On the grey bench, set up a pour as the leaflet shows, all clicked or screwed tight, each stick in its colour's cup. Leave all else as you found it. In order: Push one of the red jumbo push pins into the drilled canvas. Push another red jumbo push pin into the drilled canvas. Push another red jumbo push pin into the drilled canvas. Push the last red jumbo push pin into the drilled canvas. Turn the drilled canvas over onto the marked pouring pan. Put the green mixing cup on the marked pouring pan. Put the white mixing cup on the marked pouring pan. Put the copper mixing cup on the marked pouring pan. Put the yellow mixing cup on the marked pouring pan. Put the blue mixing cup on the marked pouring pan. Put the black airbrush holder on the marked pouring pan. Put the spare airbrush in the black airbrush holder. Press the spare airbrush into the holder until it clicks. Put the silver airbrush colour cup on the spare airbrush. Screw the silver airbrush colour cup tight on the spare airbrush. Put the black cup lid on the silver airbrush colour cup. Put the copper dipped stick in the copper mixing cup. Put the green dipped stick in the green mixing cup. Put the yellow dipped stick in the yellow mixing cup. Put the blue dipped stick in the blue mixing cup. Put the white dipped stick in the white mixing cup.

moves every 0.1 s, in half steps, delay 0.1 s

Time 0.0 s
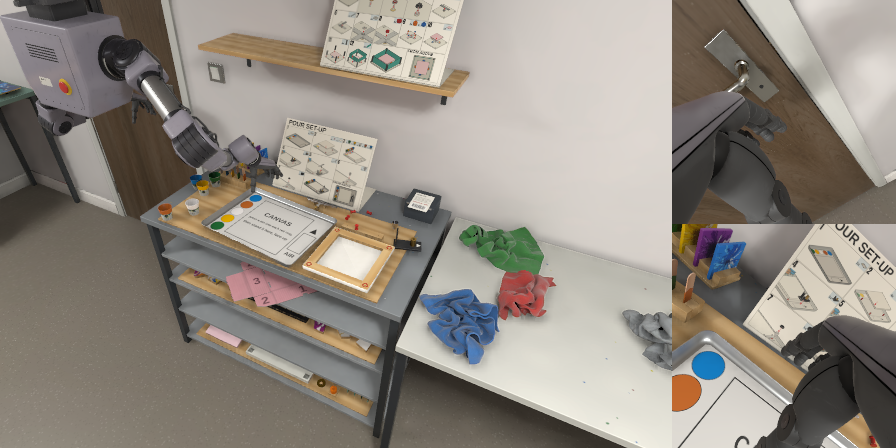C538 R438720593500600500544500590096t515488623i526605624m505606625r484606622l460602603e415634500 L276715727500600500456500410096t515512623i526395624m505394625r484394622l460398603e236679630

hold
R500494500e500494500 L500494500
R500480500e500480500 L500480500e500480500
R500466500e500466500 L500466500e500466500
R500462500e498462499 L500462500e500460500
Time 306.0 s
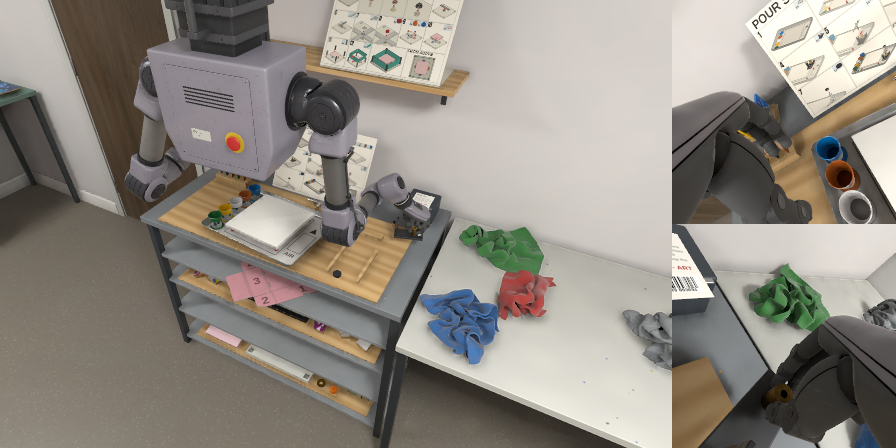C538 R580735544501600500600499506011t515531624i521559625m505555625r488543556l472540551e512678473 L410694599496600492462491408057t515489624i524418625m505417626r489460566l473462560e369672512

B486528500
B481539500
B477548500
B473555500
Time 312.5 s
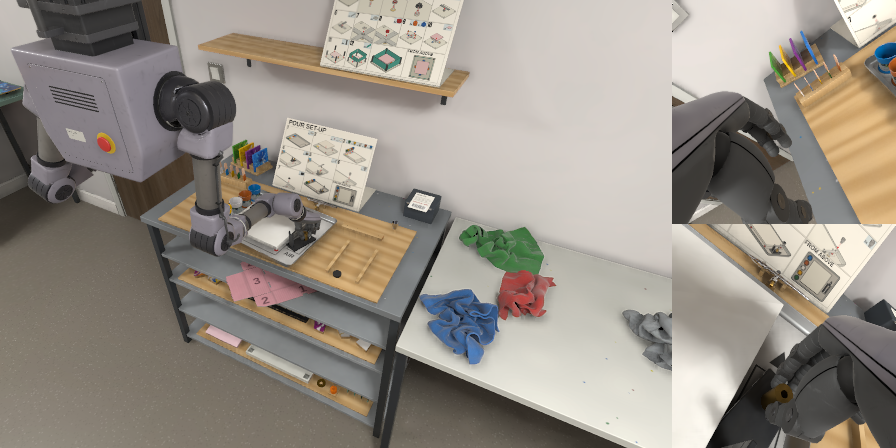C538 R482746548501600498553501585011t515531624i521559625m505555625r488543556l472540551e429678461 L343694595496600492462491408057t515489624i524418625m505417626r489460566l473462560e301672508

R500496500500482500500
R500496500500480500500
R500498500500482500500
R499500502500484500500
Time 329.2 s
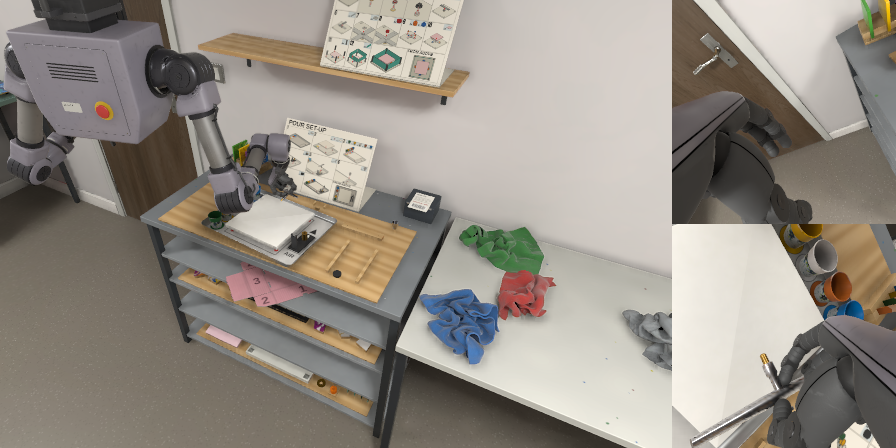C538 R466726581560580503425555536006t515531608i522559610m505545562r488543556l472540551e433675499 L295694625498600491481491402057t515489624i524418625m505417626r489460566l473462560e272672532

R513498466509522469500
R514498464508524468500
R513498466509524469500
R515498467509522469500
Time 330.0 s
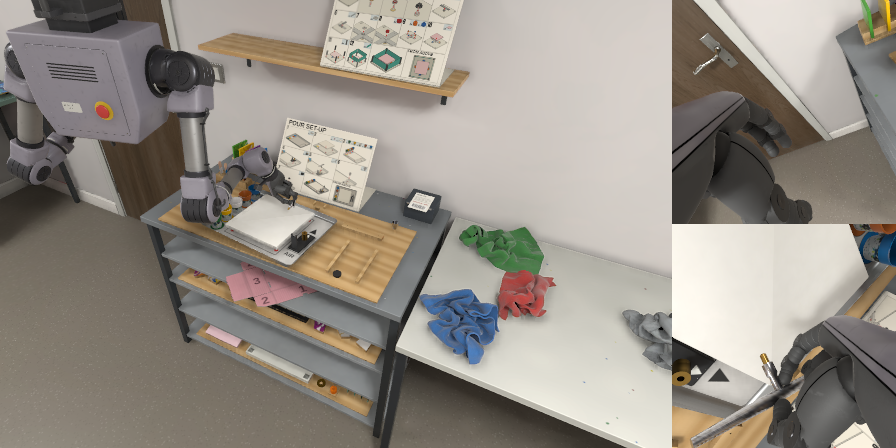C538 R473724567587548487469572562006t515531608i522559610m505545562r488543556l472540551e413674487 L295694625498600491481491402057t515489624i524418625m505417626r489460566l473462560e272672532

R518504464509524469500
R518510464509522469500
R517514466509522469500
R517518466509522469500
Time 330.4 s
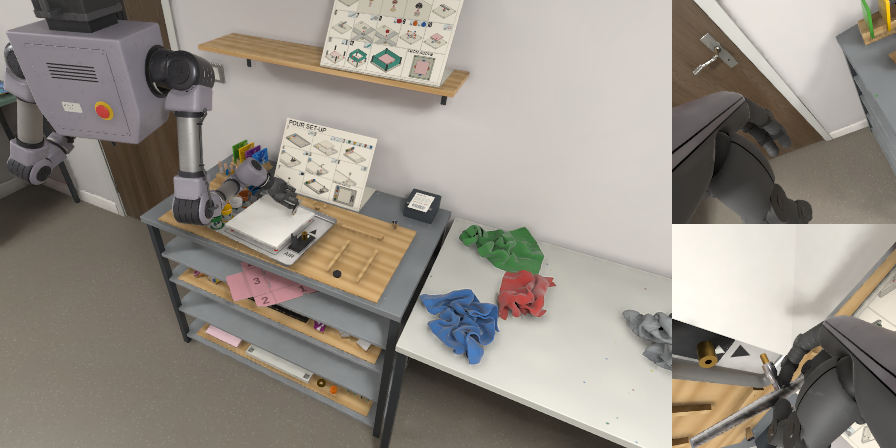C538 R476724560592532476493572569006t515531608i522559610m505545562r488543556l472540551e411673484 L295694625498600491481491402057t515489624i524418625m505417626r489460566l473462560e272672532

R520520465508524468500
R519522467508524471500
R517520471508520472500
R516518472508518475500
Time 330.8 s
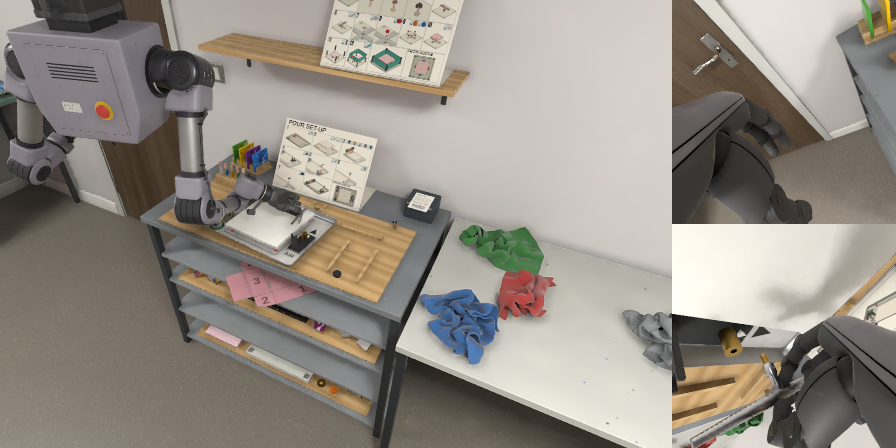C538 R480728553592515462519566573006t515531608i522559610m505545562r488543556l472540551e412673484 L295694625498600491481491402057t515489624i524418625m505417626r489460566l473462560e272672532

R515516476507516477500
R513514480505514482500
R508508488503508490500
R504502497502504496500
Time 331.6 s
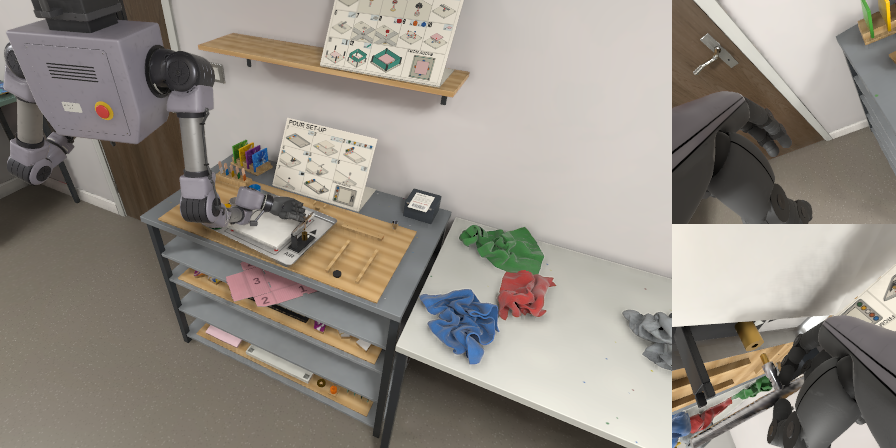C538 R483731548588502452538558572006t515531608i522559610m505545562r488543556l472540551e415674489 L295694625498600491481491402057t515489624i524418625m505417626r489460566l473462560e272672532

R500512500497506496500
R500510500497506496500
R500506500
hold
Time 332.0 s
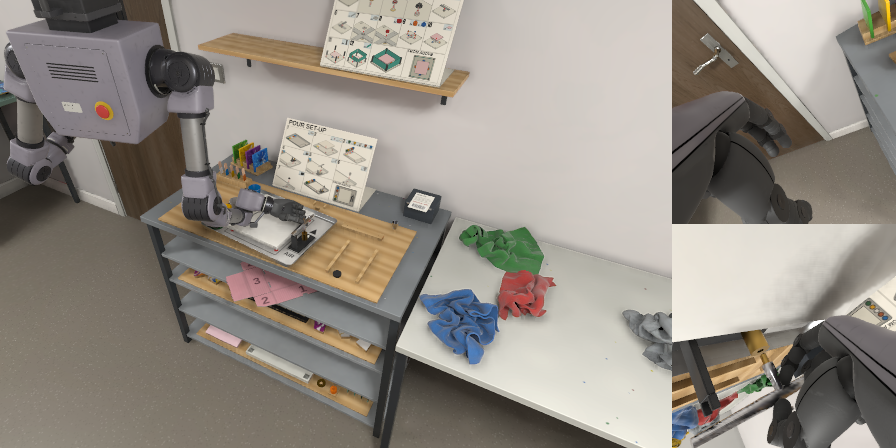C538 R483733547586499448543558569006t515531608i522559610m505545562r488543556l472540551e415675492 L295694625498600491481491402057t515489624i524418625m505417626r489460566l473462560e272672532

hold
hold
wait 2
R502504501
R502506501
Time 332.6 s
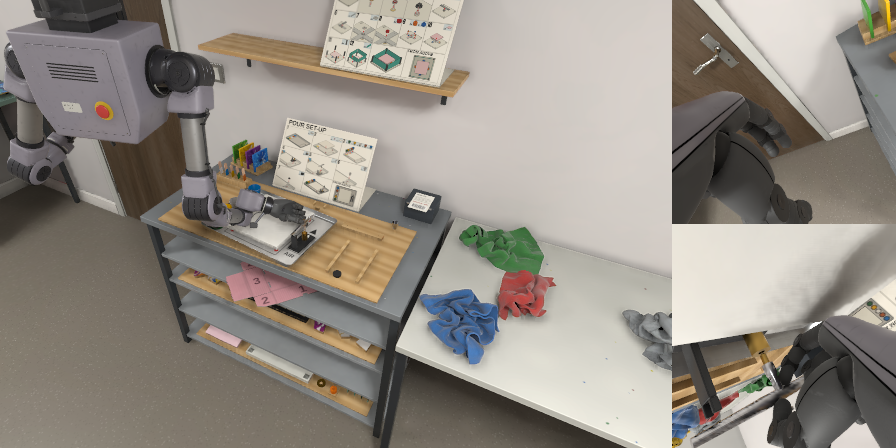C538 R483733547586499448542558569006t515531608i522559610m505545562r488543556l472540551e415675492 L295694625498600491481491402057t515489624i524418625m505417626r489460566l473462560e272672532

R502508501
R500508500
R500510500
R500508500
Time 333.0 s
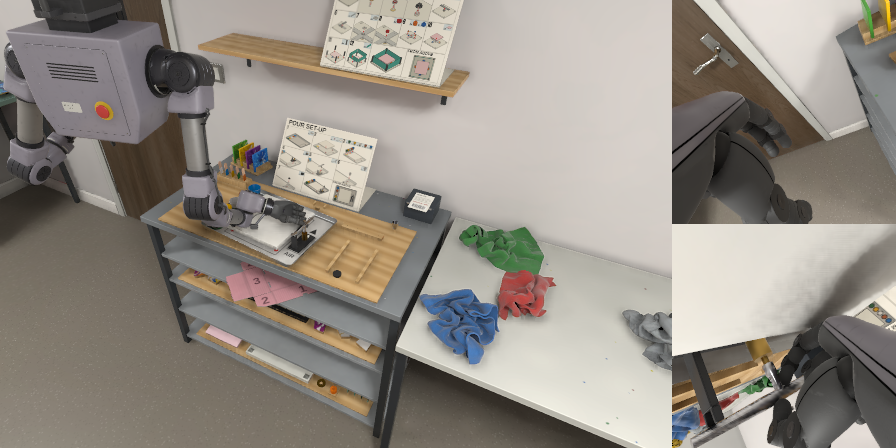C538 R483735548586499448542558569006t515531608i522559610m505545562r488543556l472540551e415676493 L295694625498600491481491402057t515489624i524418625m505417626r489460566l473462560e272672532

R500506500
R500500500
hold
hold
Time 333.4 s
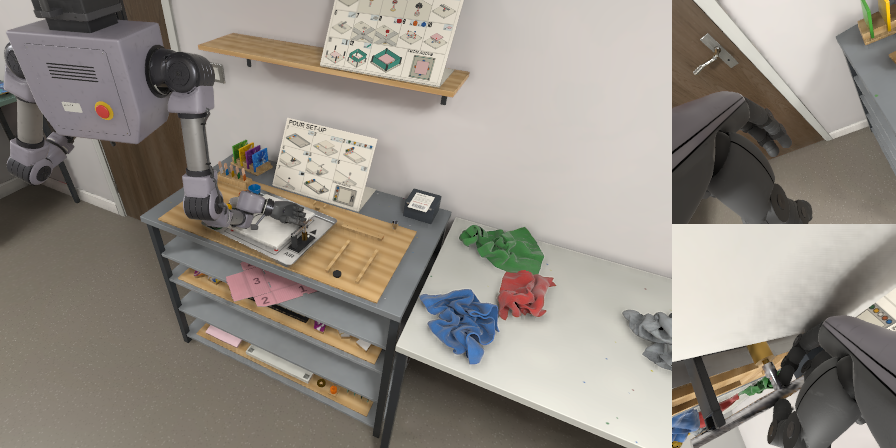C538 R483736548586499448542558569006t515531608i522558610m505545562r488543556l472540551e415676493 L295694625498600491481491402057t515489624i524418625m505417626r489460566l473462560e272672532

hold
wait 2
R503500499503506506500t502507497i499492495
R503498499507514513500t501502499i500497498
R502498501508518515500t500499500i500501500
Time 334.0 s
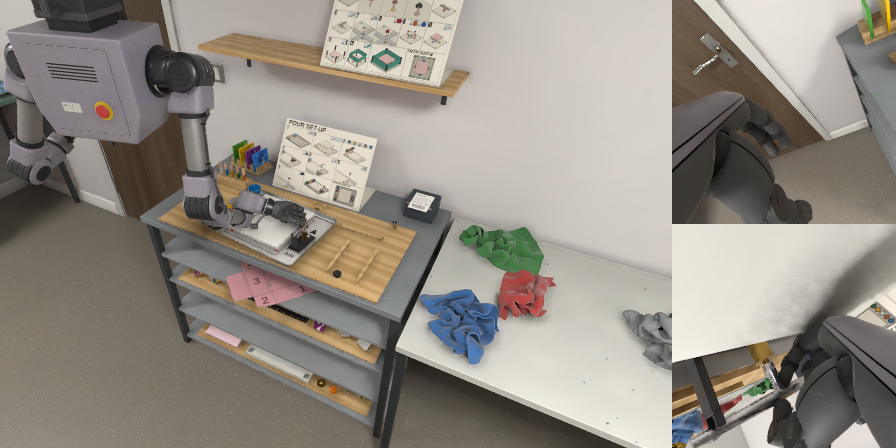C538 R483736547583504445543559569007t515530608i522558610m505545562r488543556l472540551e415676494 L295694625498600491481491402057t515489624i524418625m505417626r489460566l473462560e272672532

R501498503510520516500
R501498503511520514500t500499500i500501500
R501498503509518514500t500498500i500501500
R498498504506514510500t500496500i500503500
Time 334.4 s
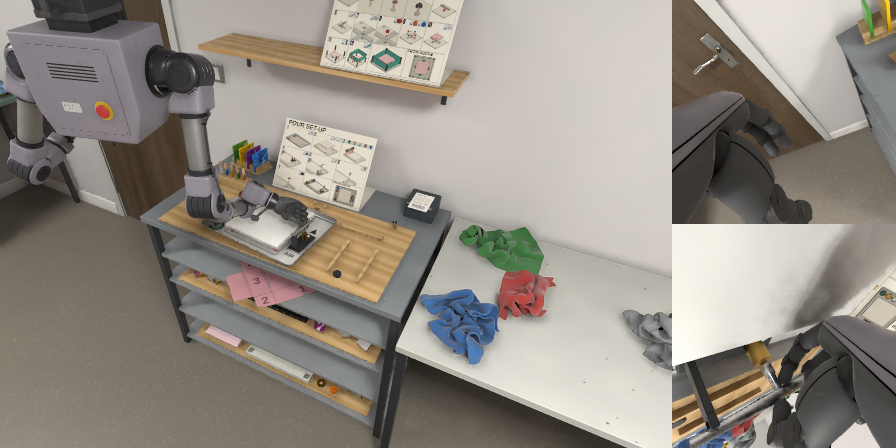C538 R483736547575515436546559567008t515530608i522560610m505545562r488543556l472540551e416676495 L295694625498600491481491402057t515489624i524418625m505417626r489460566l473462560e272672532

R494498503505510507500t500493500i501508499m500499503r500499503l500499502
R486498509t500495500i501509499m500499506r500498506l500499504
R480498512t501499500i501507499r500497507l500499504
R477492515t500501500i500501500m500500506r500499505l500499505
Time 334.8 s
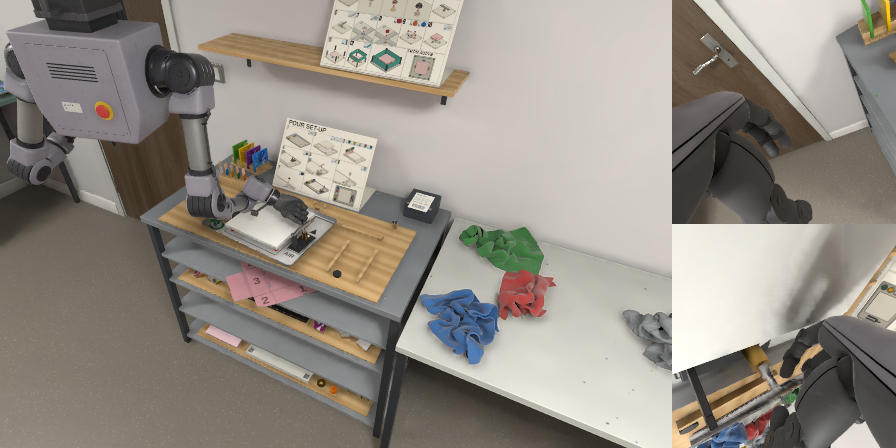C538 R481736548570520432547559566018t515523608i523568609m505544567r488541560l472539553e416677497 L295694625498600491481491402057t515489624i524418625m505417626r489460566l473462560e272672532

R477482515m500500506r500500504l500499504
R479470514t500501500m500500505r500500503l500499504
R484462510
R491458504
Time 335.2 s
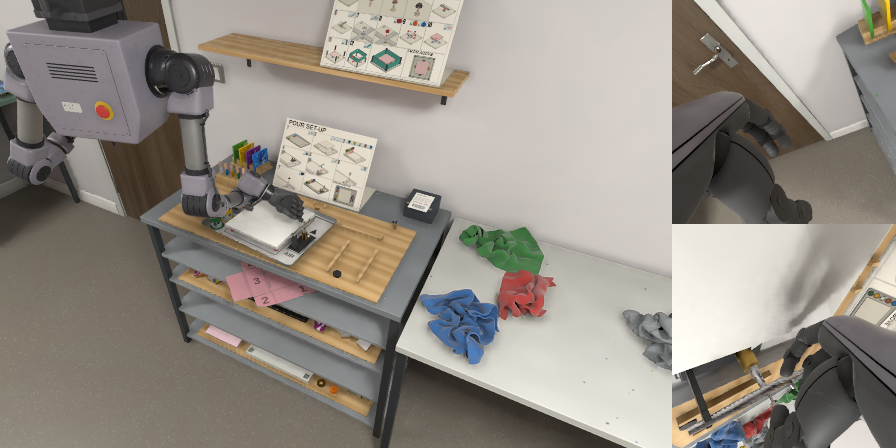C538 R477731551570520432547559566016t515525608i523568609m505544573r489540566l473538558e412677498 L295694625498600491481491402057t515489624i524418625m505417626r489460566l473462560e272672532

R496462503m500500501
R499476502
R500490500
hold
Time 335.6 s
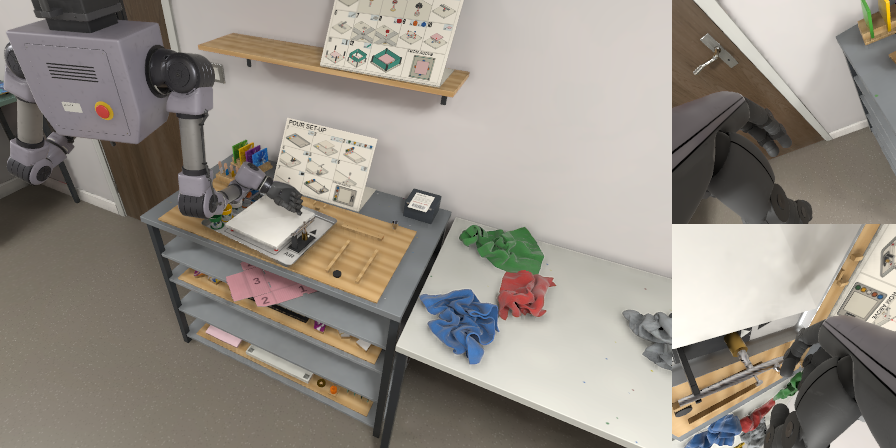C538 R476725552570520432547559566015t515526608i523568609m505544574r489540566l473538559e410676497 L295694625498600491481491402057t515489624i524418625m505417626r489460566l473462560e272672532

hold
Ri500500501
Rt513505503i501508505m500500505r500500501
Rt535524500i503530509m500511532r500499516l500499506
Rt547544489i505555501m500554551r499525547l499506528
Rt537558473i506558488m500597530r494577547l492542544
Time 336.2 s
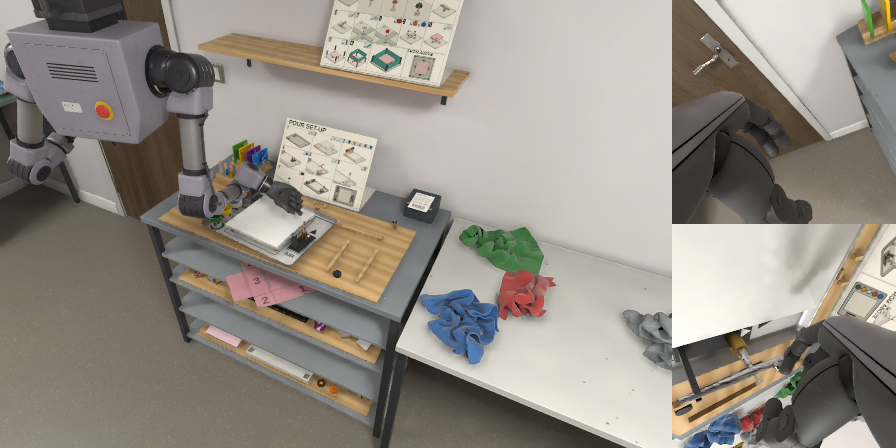C538 R476725552570520432547559566015t539537612i524587618m505546594r489538575l473537563e410676497 L295694625498600491481491402057t515489624i524418625m505417626r489460566l473462560e272672532

Rt506559465i504541482m500598495r492598519l484578524
Rt491539474r493578489l484577497
Rt489517489m500513491l491540488
Rt497499502i499491509m500493506r499510491l498510493
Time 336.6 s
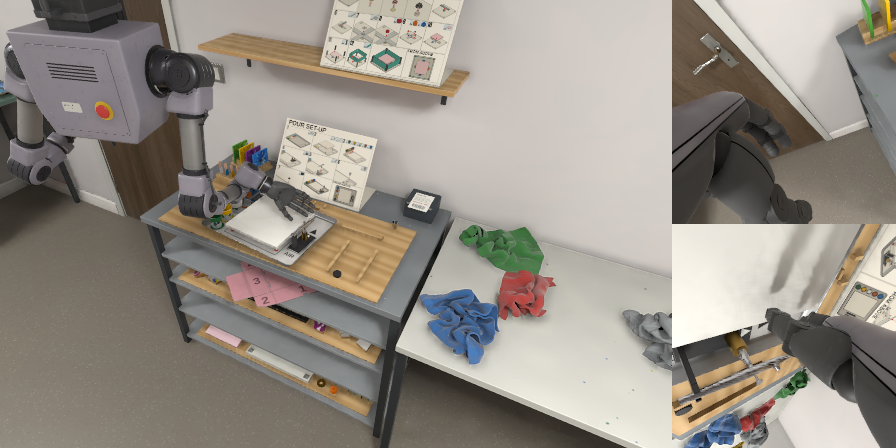C538 R476725552570520432547559566029t563598578i530637602m505647608r481631610l459606598e410676497 L295694625498600491481491402057t515489624i524418625m505417626r489460566l473462560e272672532

Rt498485510i496464524m500455521r502482511l501493505
Rt489471513i493431526m500413501r507430513l508464513
Rt475460507i492422514m500408464r508404480l515430495
Rt466456496i495446502m500441453r506424454l514432469
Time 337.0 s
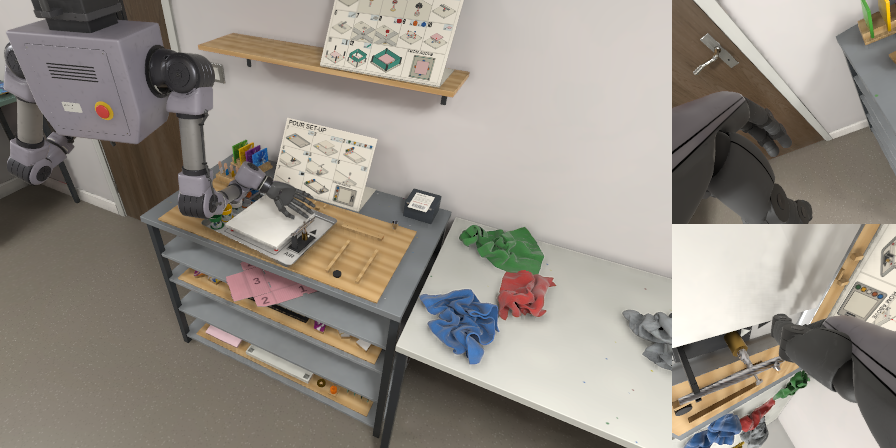C538 R476725552570520432547559566000t556589585i526605624m505603626r483615617l459606598e410676497 L295694625498600491481491402057t515489624i524418625m505417626r489460566l473462560e272672532

Rt475470494m500481467r502467452l508458457
Rt486485495
Rt492497494i500498500m500499494r500500492
R500500500500502500500t497498498m500500495l500500497
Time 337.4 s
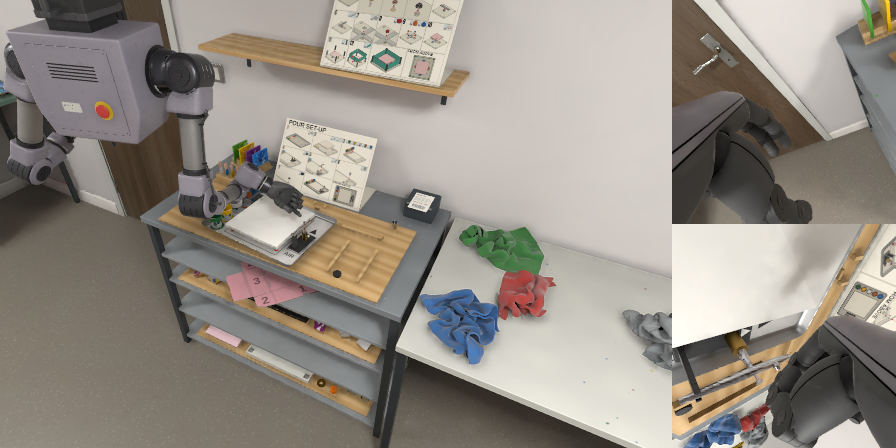C538 R476725552570520432547559566000t523547583i521551626m505543579r489540568l473537562e410676497 L295694625498600491481491402057t515489624i524418625m505417626r489460566l473462560e272672532

R500498500508508497500t499498499i500498499
R502494501516512495500t499498499i500498499r500500499
R502492501522518491500
R502490501525522491500i500502501
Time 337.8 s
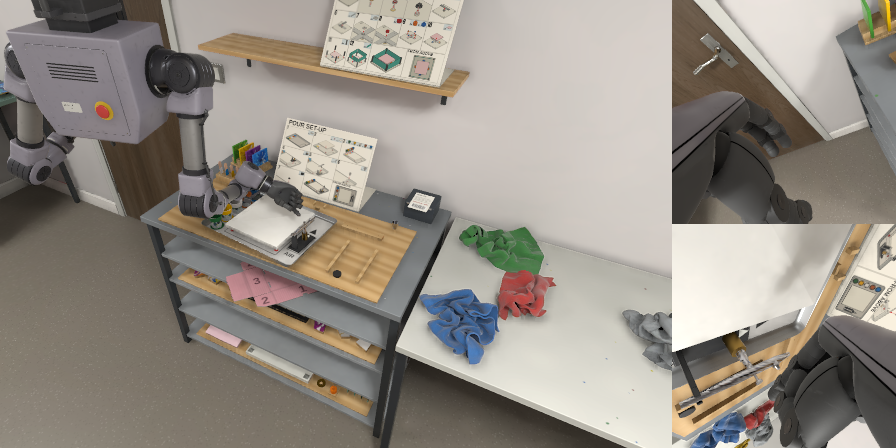C538 R476724552568523430551554567000t522544581i520547624m505544575r489540567l473537560e410677497 L295694625498600491481491402057t515489624i524418625m505417626r489460566l473462560e272672532

R502490501528522490500i500502501
R502490501528522490500
R501492498528524490500
R502490501529524488500
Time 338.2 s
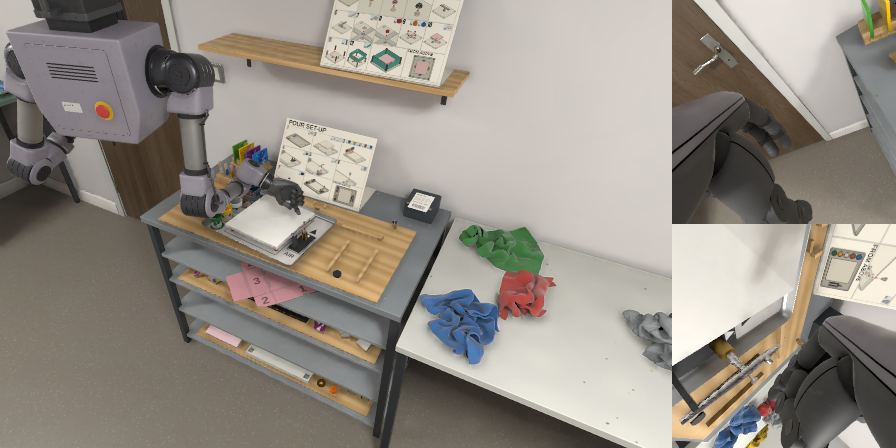C538 R476723551558532425564538567000t521544580i520547625m505544575r489540566l473537560e411677498 L295694625498600491481491402057t515489624i524418625m505417626r489460566l473462560e272672532

R503490499529524488500
R503490499528524490500
R503490499528524490500
R502490501529524488500
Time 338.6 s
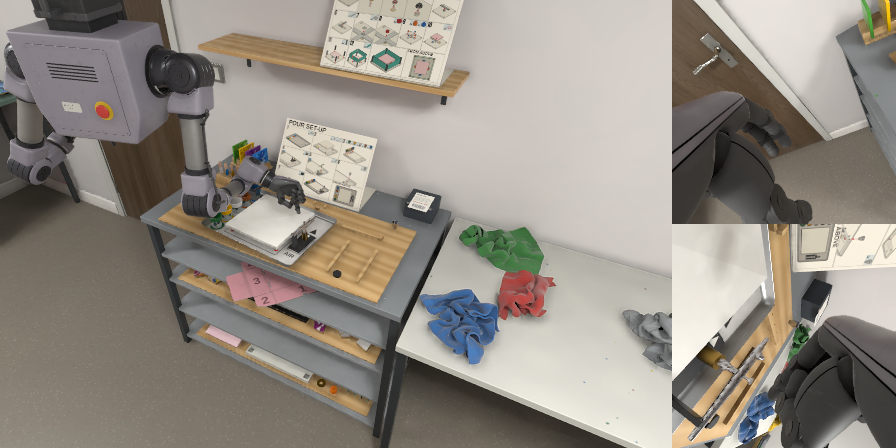C538 R476721551547545424579517559000t521544580i520547625m505544575r489540566l473537560e413677499 L295694625498600491481491402057t515489624i524418625m505417626r489460566l473462560e272672532

R501492498529522488500
R501492498528524490500
R502492496528524490500
R503490499528524490500
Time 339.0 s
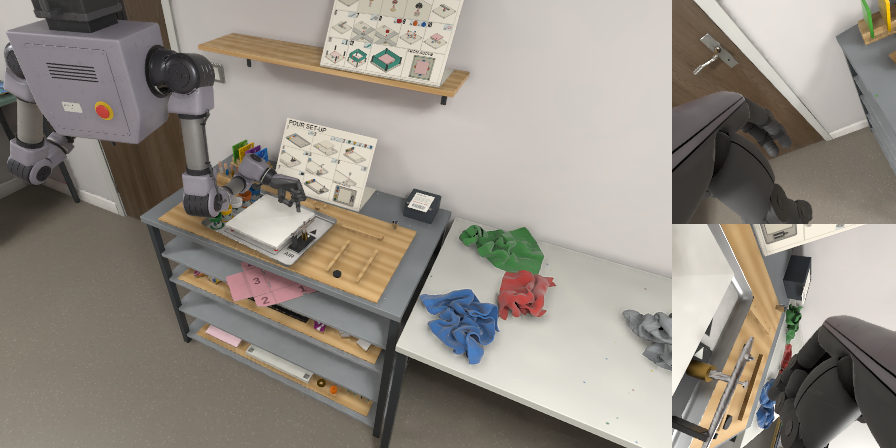C538 R476720551538557427589499546000t521544580i520547625m505544575r489540566l473537560e414677499 L295694625498600491481491402057t515489624i524418625m505417626r489460566l473462560e272672532

R502490496528522490500
R501492498528524490500
R499492497528524490500
R501492498529524488500
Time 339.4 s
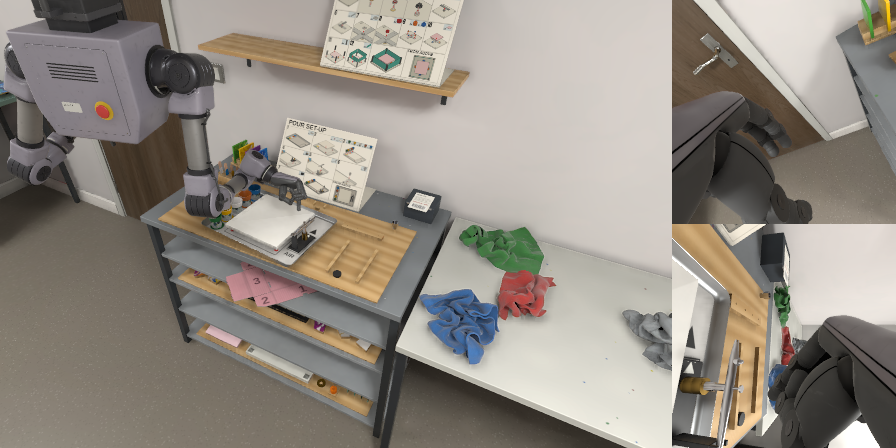C538 R476719551532567433594486532000t521544580i520547625m505544575r489540566l473537560e414677498 L295694625498600491481491402057t515489624i524418625m505417626r489460566l473462560e272672532

R500492496529522488500
R500492496528522490500
R500490496528524490500
R501492498528524490500
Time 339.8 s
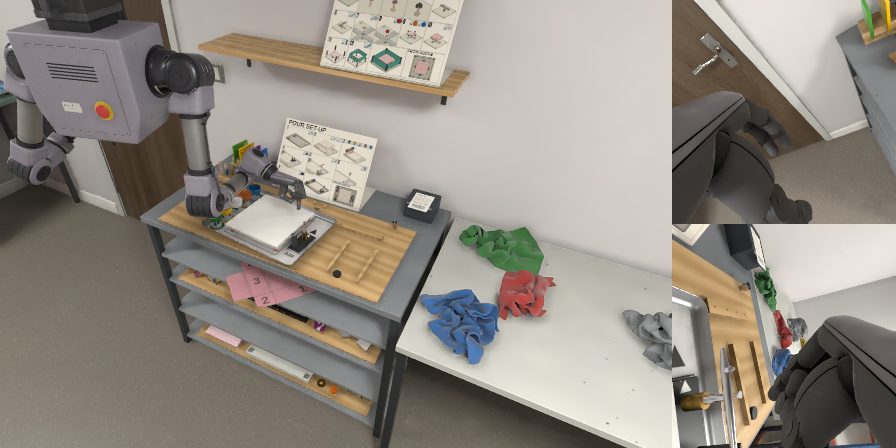C538 R476717551527579445596473509000t521544580i520547625m505544575r489540566l473537560e415677497 L295694625498600491481491402057t515489624i524418625m505417626r489460566l473462560e272672532

R501492498528524490500
R500492496526522489500
R500490496528524490500
R500490496529524488500
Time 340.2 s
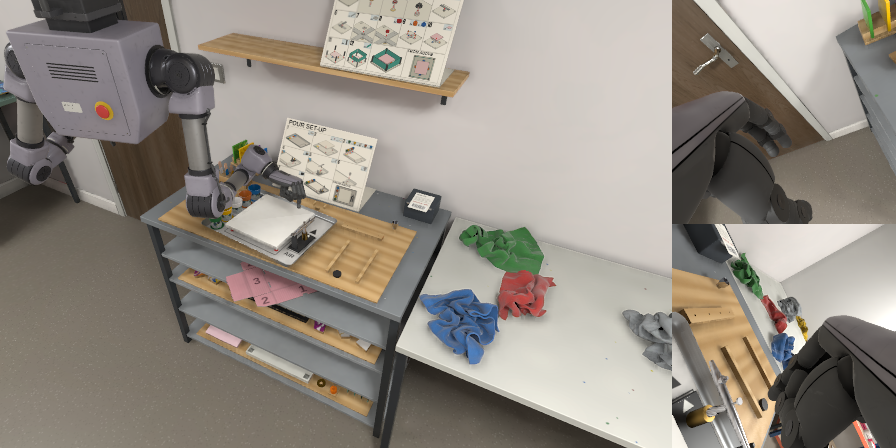C538 R476716550525586456594467490000t521544580i520547625m505544575r489540566l473537560e416677497 L295694625498600491481491402057t515489624i524418625m505417626r489460566l473462560e272672532

R500492496529524488500
R498494495528522490500
R499492497525522491500
R499492497522520491500
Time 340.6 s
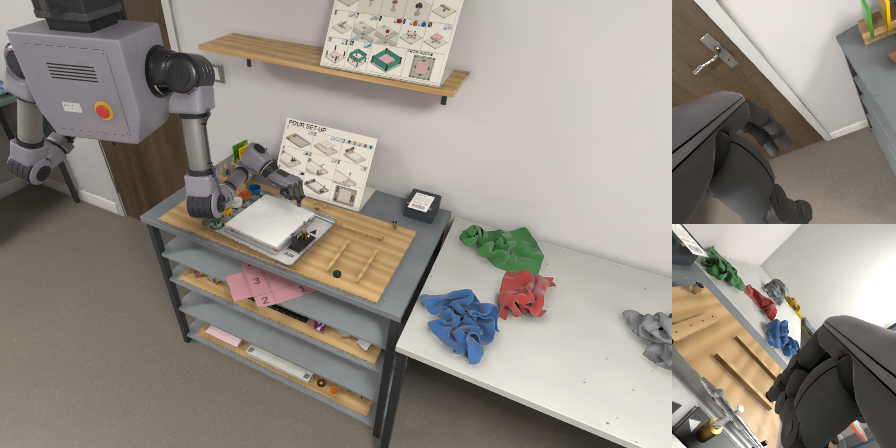C538 R476715550526592470588464467000t521544580i520547625m505544575r489540566l473537560e416676495 L295694625498600491481491402057t515489624i524418625m505417626r489460566l473462560e272672532

R498494499520518492500
R499496497517514493500
R499498497511508497500
hold
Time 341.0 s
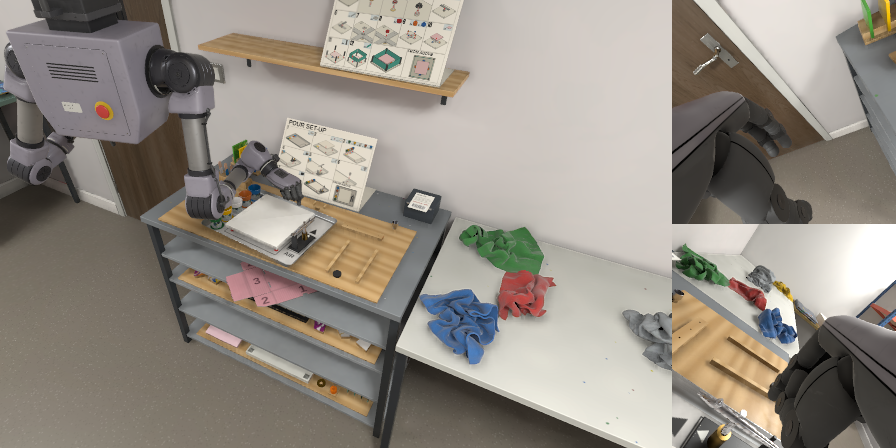C538 R475713550528594480580465451000t521544580i520547625m505544575r489540566l473537560e416676495 L295694625498600491481491402057t515489624i524418625m505417626r489460566l473462560e272672532

R500500500
hold
R503502499
R510518494500504500500
R520538488500506500500
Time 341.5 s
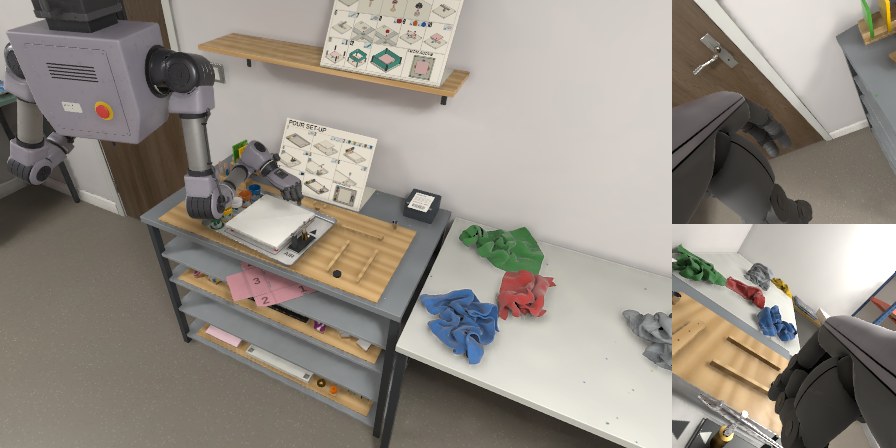C538 R476714550528594482579466450000t521544580i520547625m505544575r489540566l473537560e416676494 L295694625498600491481491402057t515489624i524418625m505417626r489460566l473462560e272672532

R524548483500506500500
R522548484500506500500
R514546489
R509540496500504500500
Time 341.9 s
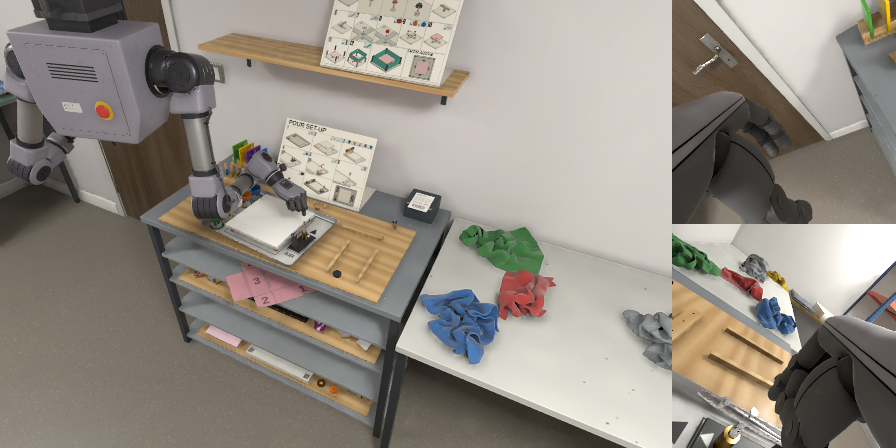C538 R480724546528594480577466446000t521544580i520547625m505544575r489540566l473537560e421676494 L295694625498600491481491402057t515489624i524418625m505417626r489460566l473462560e272672532

R504532497
R501524498
R498514499
hold
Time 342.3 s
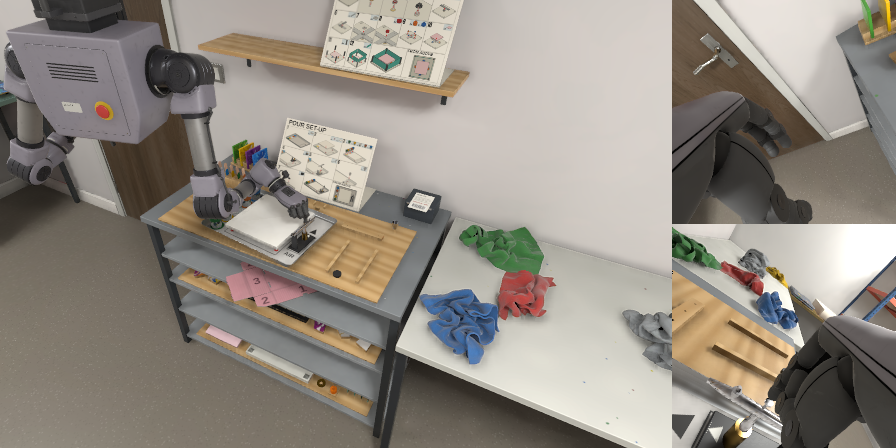C538 R481730546527594480576466445000t521544580i520547625m505544575r489540566l473537560e421676495 L295694625498600491481491402057t515489624i524418625m505417626r489460566l473462560e272672532

hold
hold
Ri500499500
R500506500
R498508499
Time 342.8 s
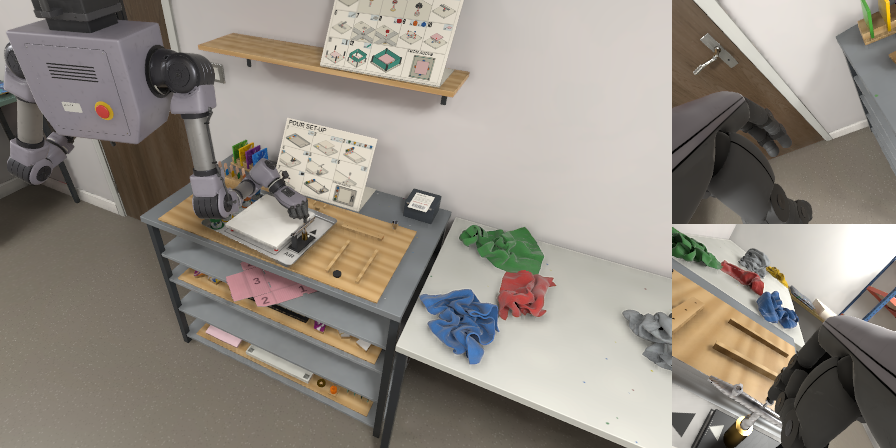C538 R481730546527594480576466445000t521544580i520547625m505544575r489540566l473537560e421676495 L295694625498600491481491402057t515489624i524418625m505417626r489460566l473462560e272672532

R497510501
R496512500
R498512499500500500500i500498499
hold
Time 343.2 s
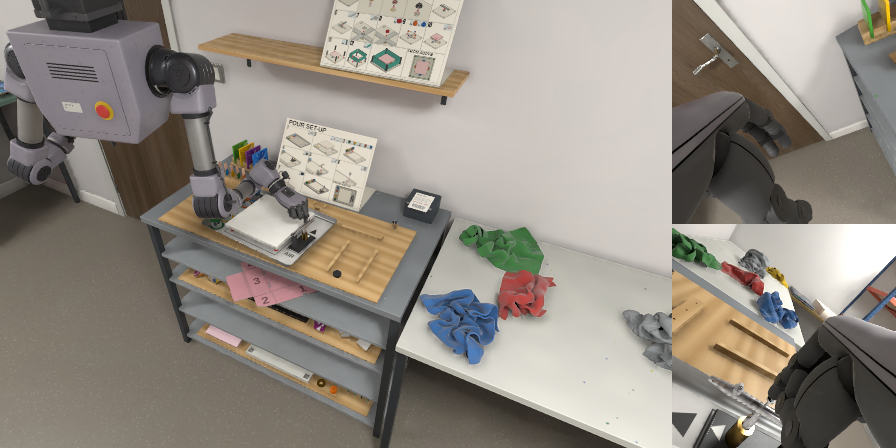C538 R481730546528594480576466445000t521544580i521548625m505544575r489540566l473537560e421676495 L295694625498600491481491402057t515489624i524418625m505417626r489460566l473462560e272672532

Ri500497499
Ri500496499
Ri500495498
R499500502i500497499
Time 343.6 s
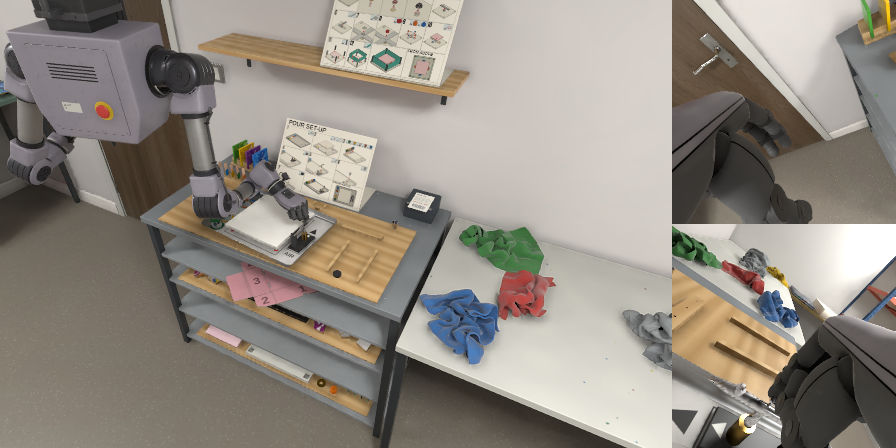C538 R481732546528594480576466445000t521544580i520548625m505544575r489540566l473537560e421676495 L295694625498600491481491402057t515489624i524418625m505417626r489460566l473462560e272672532

hold
R499502502
R499508502
R499512502
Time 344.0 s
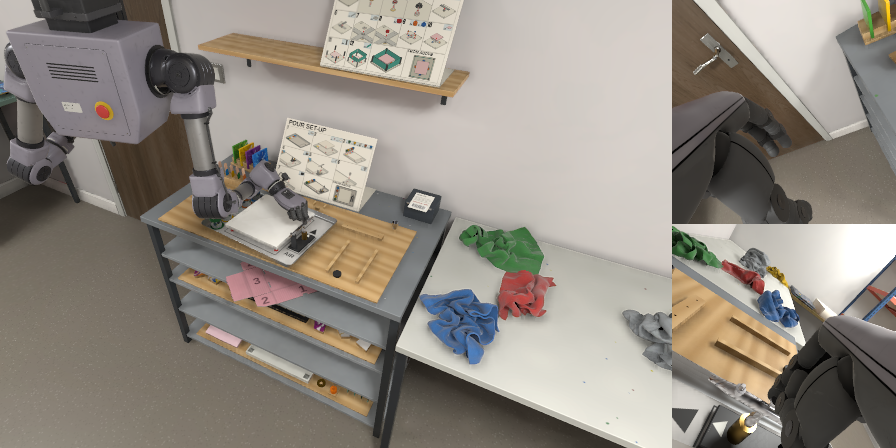C538 R481732546528594480576466445000t521544580i520547624m505544575r489540566l473537560e421676496 L295694625498600491481491402057t515489624i524418625m505417626r489460566l473462560e272672532

R498514504
R498514504
R498514504
R497512501
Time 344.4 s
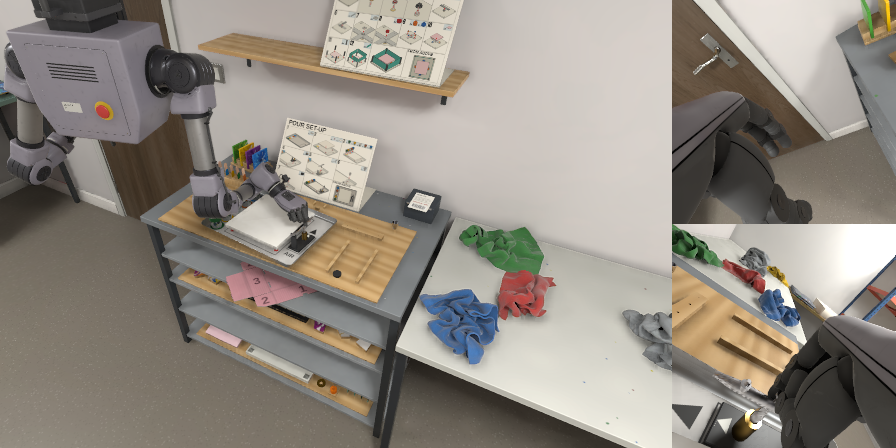C538 R481734547528594480576465445000t521544580i520548625m505544575r489540566l473537560e420676497 L295694625498600491481491402057t515489624i524418625m505417626r489460566l473462560e272672532

R497508501
hold
hold
hold
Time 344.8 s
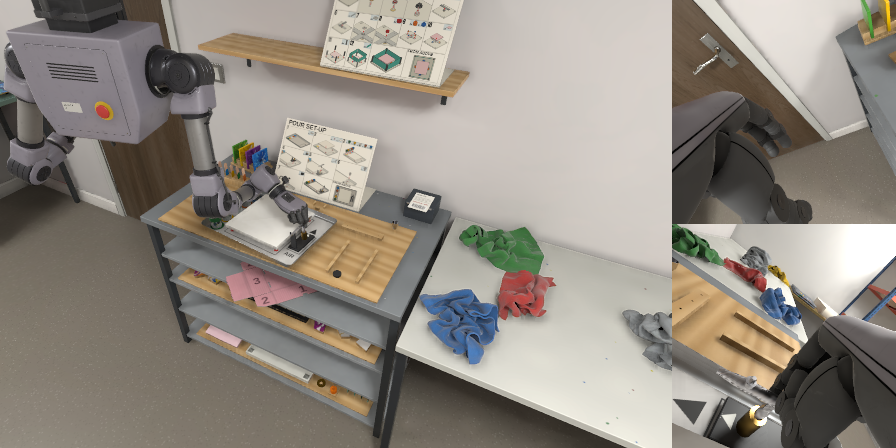C538 R480735547528594480576466445000t521544580i520548625m505544575r489540566l473537560e420677497 L295694625498600491481491402057t515489624i524418625m505417626r489460566l473462560e272672532

R498502499
R500508496i500497499
R500514496
R502516496
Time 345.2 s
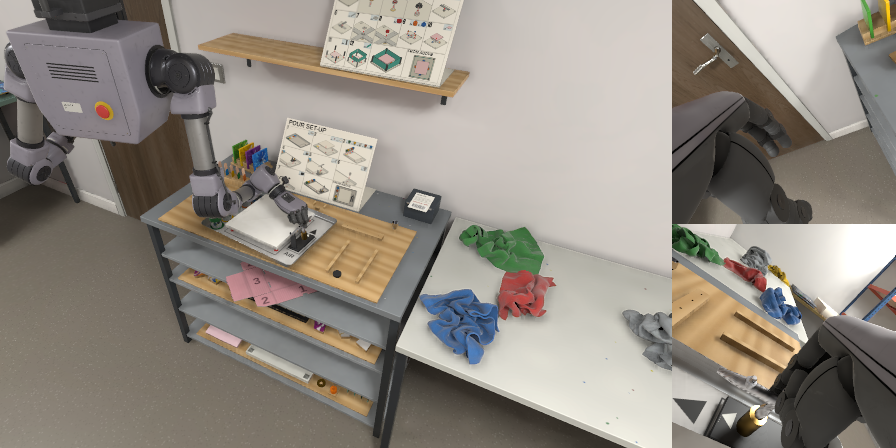C538 R480736547528594480576466445000t521544580i520547625m505544575r489540566l473537560e420677497 L295694625498600491481491402057t515489624i524418625m505417626r489460566l473462560e272672532

R500514500
R499516502
R497514501
R496510500i500495498
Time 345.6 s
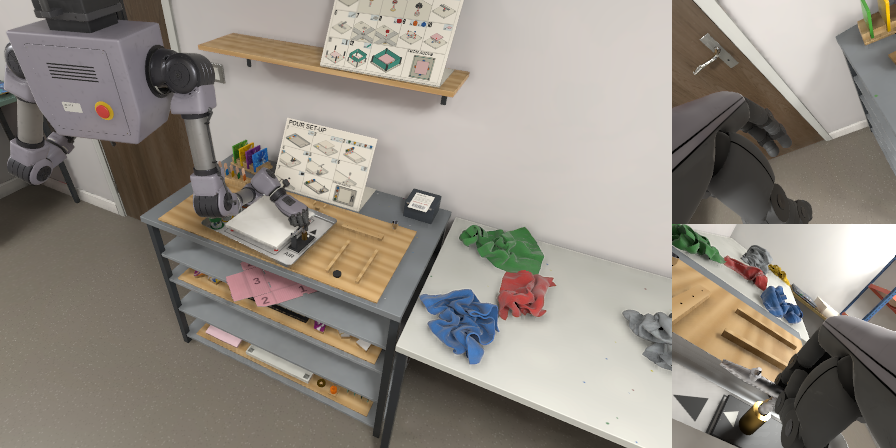C538 R481739546528594480576465445000t521544580i521549625m505544575r489540566l473537560e420677498 L295694625498600491481491402057t515489624i524418625m505417626r489460566l473462560e272672532

hold
R496508500i499493498
Ri500494498
hold
